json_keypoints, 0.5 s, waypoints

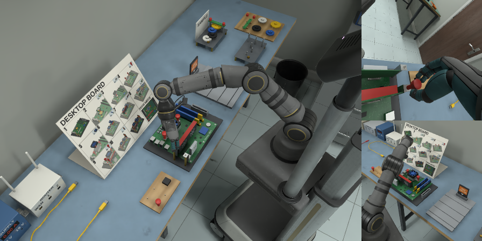R 344 372 126, 1 1 -100, -87 50 -1, 25, tips 13 20 104, 20 58 105, 5 58 105. Base. Camera -177 807 1157, 45 -41 -79, -67 -74 0
{"arm": {"points": [342.7, 371.7, 246.1, 363.8, 361.0, 126.3, 324.5, 383.7, 126.0], "thumb": [12.6, 20.3, 104.2], "index": [20.4, 58.2, 105.4], "middle": [5.3, 58.2, 105.2]}, "base": [0.0, 0.0, 0.000]}

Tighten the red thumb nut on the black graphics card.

{"arm": {"points": [344.3, 370.2, 244.3, 361.4, 371.8, 124.3, 327.7, 369.2, 124.3], "thumb": [12.6, 26.7, 104.2], "index": [19.5, 54.5, 105.6], "middle": [5.3, 50.0, 105.3]}}
